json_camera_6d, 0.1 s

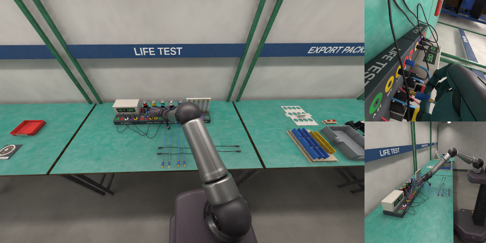R -225 -84 986, -22 -37 90, -97 12 -19, 1, tips 18 36 105, 19 58 107, 7 46 62, -10 43 56, -22 42 50. Base. Camera 786, 0 -67 -74
{"arm": {"position": [-0.225, -0.084, 0.986], "rotation": [0.044, 0.922, 0.384, -0.974, 0.124, -0.187], "gripper": 0.001, "thumb": [0.018, 0.036, 0.105], "index": [0.019, 0.058, 0.107], "middle": [0.007, 0.046, 0.062], "ring": [-0.010, 0.043, 0.056], "little": [-0.022, 0.042, 0.050]}, "base": [0.000, 0.000, 0.000]}

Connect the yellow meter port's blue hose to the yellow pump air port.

{"arm": {"position": [-0.225, -0.075, 0.997], "rotation": [0.044, 0.922, 0.384, -0.974, 0.124, -0.187], "gripper": 0.000, "thumb": [0.019, 0.045, 0.101], "index": [0.020, 0.049, 0.103], "middle": [0.007, 0.046, 0.063], "ring": [-0.011, 0.043, 0.055], "little": [-0.022, 0.042, 0.050]}, "base": [0.000, 0.000, 0.000]}
